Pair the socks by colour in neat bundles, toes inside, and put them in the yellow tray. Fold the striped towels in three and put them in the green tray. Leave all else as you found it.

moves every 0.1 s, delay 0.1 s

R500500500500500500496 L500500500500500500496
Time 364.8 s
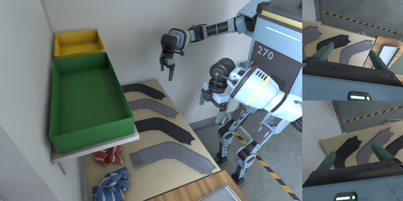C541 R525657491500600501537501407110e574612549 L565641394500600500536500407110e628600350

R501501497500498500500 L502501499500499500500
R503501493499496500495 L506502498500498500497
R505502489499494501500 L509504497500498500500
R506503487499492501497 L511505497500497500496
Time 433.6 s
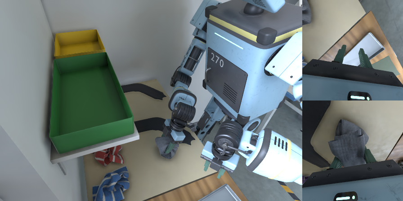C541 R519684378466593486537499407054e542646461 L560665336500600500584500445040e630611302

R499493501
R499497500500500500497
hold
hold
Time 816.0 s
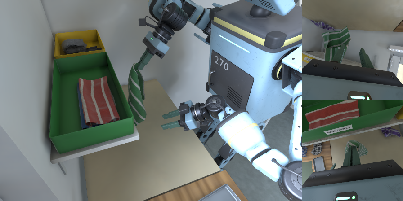C541 R489593402446581478463500593002e505542488 L513638378413549508491500400043e595615305

R500503493503499491500 L497494516500493501500e476509519
R500503493503500491500 L497494517500493501500
R500503493503500491500 L497493517499493501496
R500503492503500491500 L498493517499493501500
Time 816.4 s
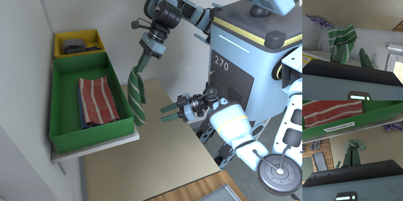C541 R489595399457589483463500593002e505543484 L511636385412548499501500400039e584620314

R500503493504500491500 L498494518500493502497
R500503494504500491500 L498495516500494501500
R500502494503500492500e500502488 L498495515500494501500
R500501494502499493500e501500490 L498495513500495501500
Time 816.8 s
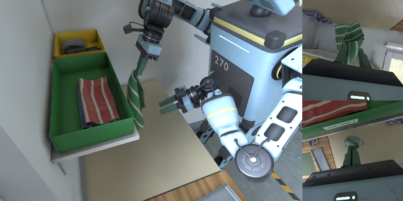C541 R489596396470595488463500593002e504545479 L510633392412546490511499401036e575624325

R500501495502499494500 L498496510500496501496
R500501497501500496500 L499496507500497501500
R500502498501500498500 L500499504500498500500
hold
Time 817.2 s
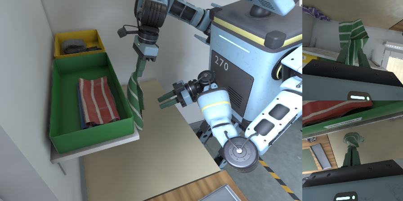C541 R488596394477597490463501593002e505546476 L510631396412545485517500401032e572625331

L499500501
R500499500500500500500
L500500500
hold
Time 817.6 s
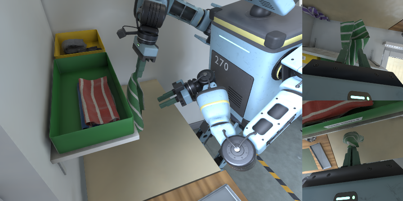C541 R488596394477597491463500593002e505546476 L509631397412545485517500401032e571625331

hold
hold
hold
hold
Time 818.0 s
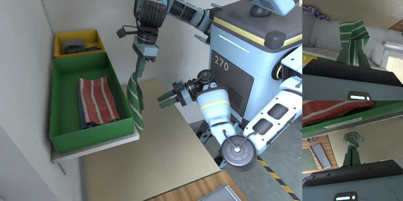C541 R488596394477597491463500593002e505546476 L510631397412545485517500401032e572625331

hold
hold
hold
hold
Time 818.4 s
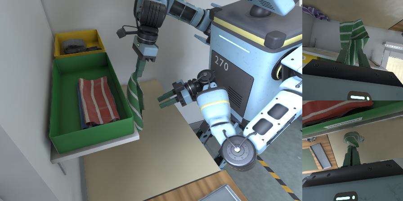C541 R488596394477597491463500593002e505546476 L510631397412545485517500401032e572625331

hold
hold
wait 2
L495502501500497502497
L489505502499494504500e493501511
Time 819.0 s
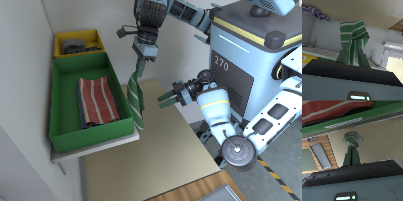C541 R488596394477597491463500593002e505546476 L509631397412545484518500402032e571625332

L485507502498492505495
L483507502499492506493
R500500500 L484508501499493505500
L485507499499495503500
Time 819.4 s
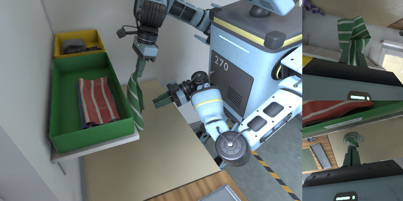C541 R488596394477597491463500593002e505546476 L503634397411538473529500404022e568627338

L486506498
L487505497
L488505496e499497498
L489505496500500500497e498496498
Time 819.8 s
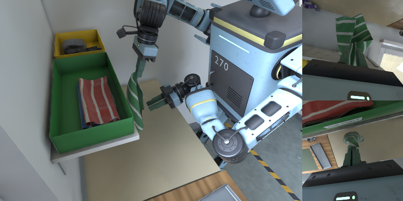C541 R488596394477597491463500593002e505546476 L496637396412536470532499405022e568626339

L491503497
L494502498
L497501499
hold
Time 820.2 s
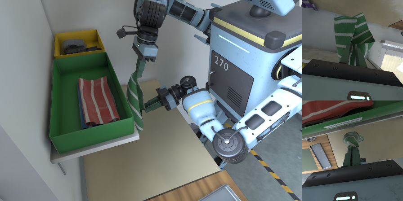C541 R488596394477597491463500593002e505546476 L493638395412536470532499405019e567626338

hold
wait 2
L500500500500500500491
L499500499
L498500498
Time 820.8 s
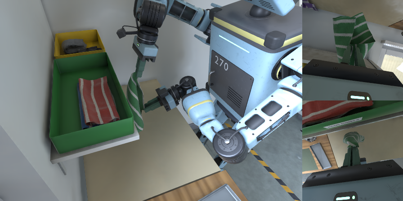C541 R488596394477597491463500593002e505546476 L493638395412536470532499405010e567626338

L498500498
L498499499
hold
L499500500500500500497
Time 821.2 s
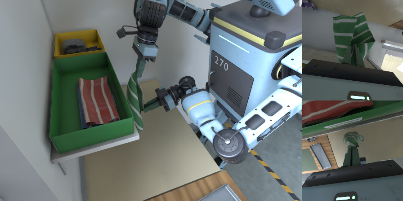C541 R488596394477597491463500593002e505546476 L492638394412536470532499405010e567626338

L499500500500500500496
L500500500
L500500500500500500495
hold
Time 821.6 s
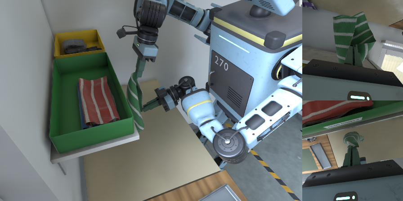C541 R488596394477597491463500593002e505546476 L492638394412536470532499405002e567626338

hold
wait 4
R499498503500500501500 L501498496497502498500
R497497505499500502500 L502495493494504496500
R496497507499500504500 L502493490492505495500
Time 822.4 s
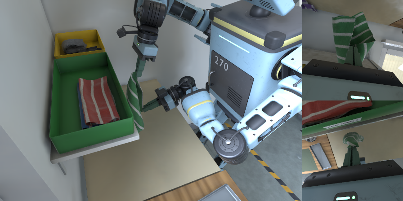C541 R488596395476597490463500593002e504545477 L492637393412537471529494405002e567624336

R496497508499500504500 L502492489491506495500
R496498508498500504500 L503492488490507494500
R496499508498500505500 L503491487489507493500e499481482
R496500508498500505500 L503490486489508492500e499478482
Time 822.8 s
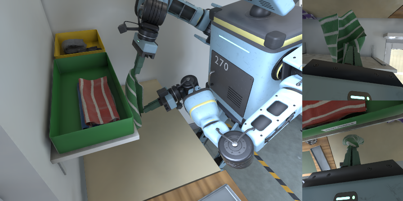C541 R486595398469594488463500593002e504545482 L494633387413541473518478404002e568617329

R496501508498500506500 L503490485488508491500e501478482
R496504507498500506500 L504490484487508491500e502479482
R496505507498500506500 L504489484487509491500e502478482
R496507506498500506500 L504489484487509491500e503478483
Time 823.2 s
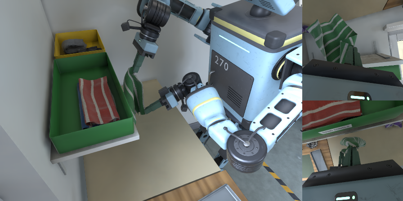C541 R484596402461591484463500593002e504545487 L495629381416549476502459409002e568608321

R497507505498500506500 L503488483486509491500e504476484
R498509504498500506500 L503488483486509491500e505476485
R499512502498500506500 L504490483486509491500e505477486
R499513500498500506500 L504490483486509491500
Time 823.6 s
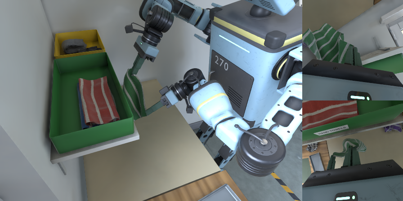C541 R483600403453586481463500593002e503546490 L497624373420556477483442421002e571597314

R500513499498500506500 L503489484487509491500
R501513498498500506500 L503488485487509492500
R501514497498500506500 L504489485488508492500
R501514496498500505500 L503491485488508492500
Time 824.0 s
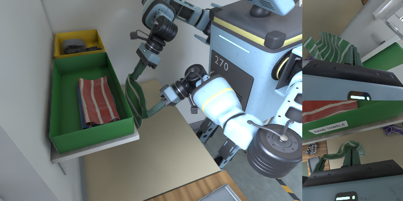C541 R484606402446581478463500593002e502548489 L499619366425561476464431437002e574589309

R502514495498500505500 L502491486489507492500
R503513494498500505500 L503492488490507493500
R503513494498500504500 L503492489491506494500
R502512494499500504500e499503491 L502493490492505495500
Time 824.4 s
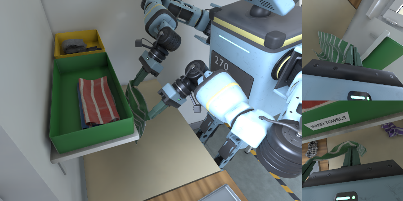C541 R485613400440576476463501593002e501551486 L500615361429566474450427452002e576582307

R502509494499499503500e500501491 L501494491493505496500
R502505496 L501497495496503497500
R501502499
hold
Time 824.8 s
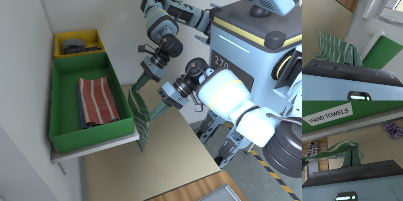C541 R485615398438575475463500593002e501552484 L501613358431567472445427459002e577580306

hold
hold
hold
hold
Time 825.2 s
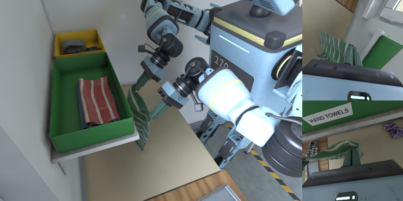C541 R485615398438575475463500593002e501552484 L501613358431567472445427459002e577580306

hold
hold
hold
hold
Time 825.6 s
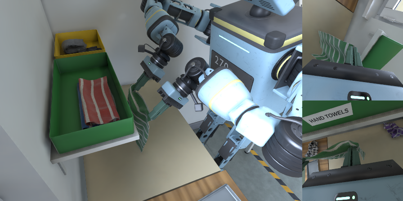C541 R485615398438575475463501593002e501552484 L501613358431567472445427459002e577580306

hold
hold
hold
hold
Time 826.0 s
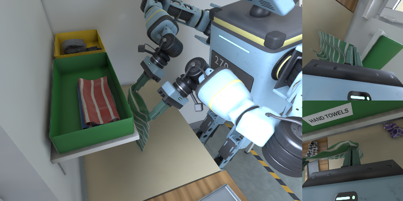C541 R485615398438575475463501593002e501552484 L501613358431567472445427459002e577580306

hold
hold
hold
hold
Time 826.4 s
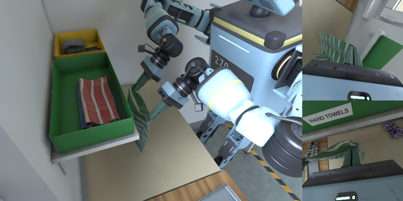C541 R485615398438575475463501593002e501552484 L501613358431567472445427459002e577580306

hold
hold
hold
hold
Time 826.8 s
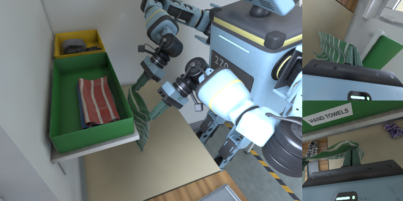C541 R485615398438575475463501593002e501552484 L501613358431567472445427459002e577580306

hold
hold
hold
hold
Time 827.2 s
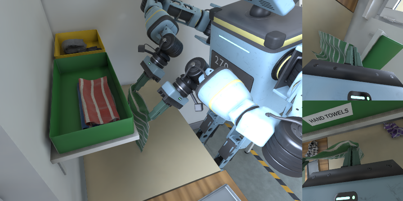C541 R485615398438575475463500593002e501552484 L501613358431567472445427459002e577580306

hold
hold
hold
hold
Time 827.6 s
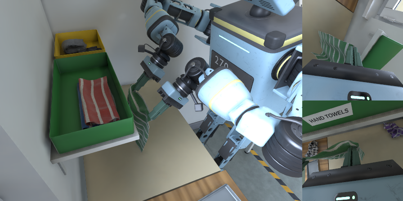C541 R485615398438575475463500593002e501552484 L501613358431567472445427459002e577580306

hold
R500502500502498499500 L500501500
R500505500505495497500 L500502500
R499507500507493495500 L500503500500500499500
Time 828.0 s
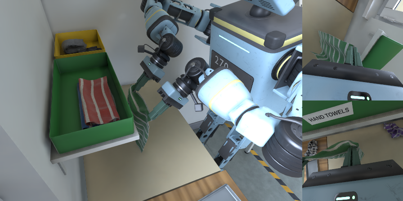C541 R486616398441577475459498591002e501552484 L501614358431567472445427459002e577580306

R499508500508491494500 L500503500
R500509501509489494500 L500504500500500498500
R500510501510489493500 L500505501
R500510501510489493500 L499505501501501499500
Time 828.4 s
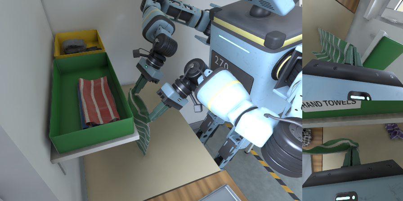C541 R485620399452585479446490583002e501553484 L501616359433569472444428459002e576581306

R500509500510489493500 L499504500501501499500e500498500
R500508500509490494500 L500503500500500498500
R500507501507492495500 L501503500
R500505501505494496500 L500502500500500499500
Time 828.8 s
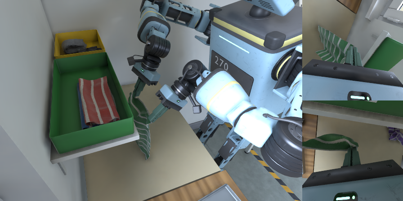C541 R485624399463591484433485573002e500554482 L501617359434570473442430459002e576580306

R500503500503496497500 L500502500
R500501500502498499500
hold
hold
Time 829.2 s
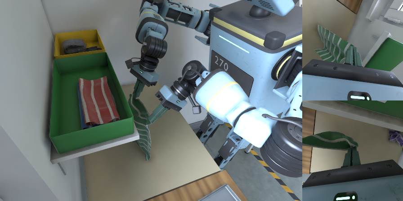C541 R485625399465593486430484570002e500555481 L501618359434571473442430459002e576580306

hold
hold
hold
hold
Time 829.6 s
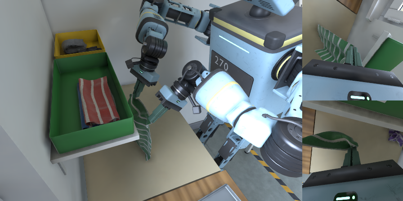C541 R485625399465593486430484570002e500555481 L501618359434571473442430459002e576580306

hold
hold
hold
hold
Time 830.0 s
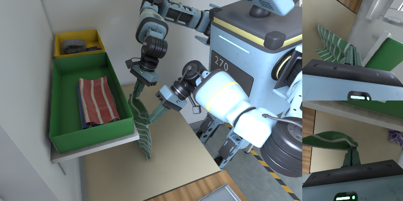C541 R485625399465593486430484570002e500555481 L501618359434571473442430459002e576580306

hold
hold
hold
hold
R505507502500500499500 L505505502501500499500
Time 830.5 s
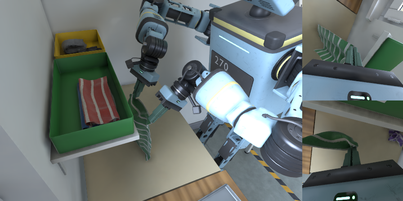C541 R485625399465593486430484570002e500555481 L501618359434571473442430459002e576580306

R510514504 L510510504501500498500
R513519505501500499500e499504500 L514514505501500497500
R515520505501500499500 L515516505501500496500
R516520505501500498500 L516517505501500495500
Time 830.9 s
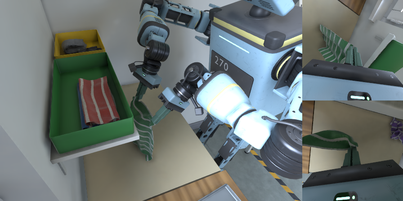C541 R489631401466593487430485570002e500557481 L505622361437573474440433457002e577583306

R515520505 L516517505502500495500
R514516501500500499500 L515515501502500496500
R514514496500499498500 L514513496501500496500
R515512490 L515513491501500496500
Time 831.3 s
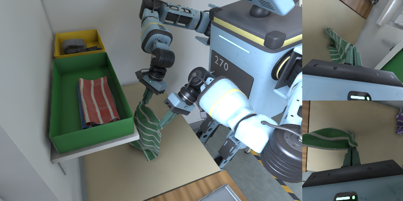C541 R496639402469594487430486570002e499561479 L512629362441577476436438456002e579586305

R516511486501500499500 L517513487502500496500
R517512487501500499500 L517513487502500497500
R518513490500500498500 L517515490501500496500
R520516495500503497500 L520519495501500495500
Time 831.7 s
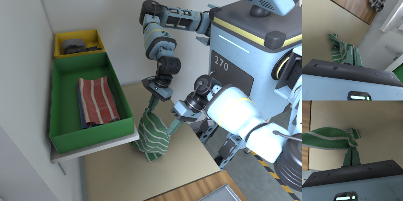C541 R504644397471595488429487569002e500564472 L519635357446581478433442454002e587589300

R522518499499505497500 L523522500502500494500
R521517501499505498500e501507490 L521521502502500494500e509506496
R517514502499504498500 L517516502502500495500e506503497
R510507501500502498500 L510509501
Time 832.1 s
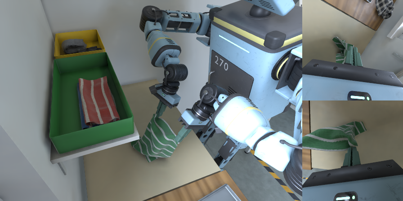C541 R513651397473596489434490574002e500568468 L528644357452586480428449453002e591592299

L503504500
hold
R499500500
hold
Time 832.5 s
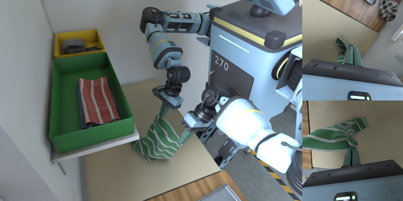C541 R514653397475596490434491575002e500569467 L530646357454586481427450452002e591592298

hold
hold
hold
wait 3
R507501505500503499500 L507502506501500497500
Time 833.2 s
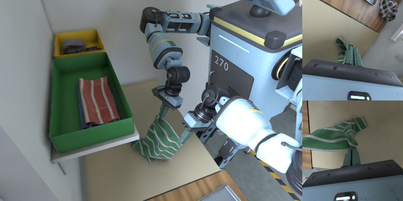C541 R514653397475596490434491575002e500569467 L530646357454586481427450452002e591592298

R514503511499505498500 L514505511503500494500
R520505516499505497500 L519508515503500491500
R522506517500506496500 L522510517503500490500
R522507517500506496500 L523511517503500490500
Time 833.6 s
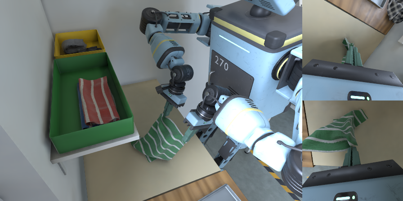C541 R522654403478597491440494580002e499570470 L537649363464592485422461450002e588594300

R521508516500506496500 L522512516504500491500
R519510514500505496500 L519513514503500493500
R517512512501504497500 L517514512502500493500
R515514511501504497500 L516516511502500494500
